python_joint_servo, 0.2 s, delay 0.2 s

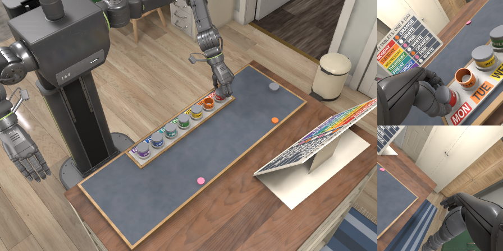R joints -7 120 25 114 102 -61 39, 472 -317 311, 0 0 -100, 100 0 0, 81, tips 13 -10 103, 18 89 104, 3 90 105, -11 90 102, -24 88 86. L joints 83 88 -95 120 63 -48 35, 463 363 66, 0 0 -100, -99 12 0, 37, tips 12 -12 104, 20 -62 105, 4 -62 104, -9 -36 47, -19 -35 42. Torso joints 725. Camera 1142 -369 1106, -48 40 -78, 67 74 -3
right.servo_j([-0.130, 2.095, 0.444, 1.992, 1.774, -1.069, 0.678])
right.gripper.move(0.081)
right.move_thumb(0.013, -0.010, 0.103)
right.move_index(0.018, 0.089, 0.104)
right.move_middle(0.003, 0.090, 0.105)
right.move_ring(-0.011, 0.090, 0.102)
right.move_little(-0.024, 0.088, 0.086)
left.servo_j([1.446, 1.535, -1.651, 2.091, 1.105, -0.830, 0.614])
left.gripper.move(0.037)
left.move_thumb(0.012, -0.012, 0.104)
left.move_index(0.020, -0.062, 0.105)
left.move_middle(0.004, -0.062, 0.104)
left.move_ring(-0.009, -0.036, 0.047)
left.move_little(-0.019, -0.035, 0.042)
torso.move(0.725)

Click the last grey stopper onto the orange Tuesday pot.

right.servo_j([-0.129, 2.094, 0.443, 1.994, 1.772, -1.069, 0.679])
left.servo_j([1.474, 1.547, -1.617, 2.088, 1.168, -0.872, 0.566])
left.gripper.move(0.052)
left.move_thumb(0.012, -0.007, 0.104)
left.move_index(0.020, -0.071, 0.105)
left.move_middle(0.005, -0.071, 0.105)
left.move_ring(-0.009, -0.034, 0.051)
left.move_little(-0.018, -0.032, 0.046)
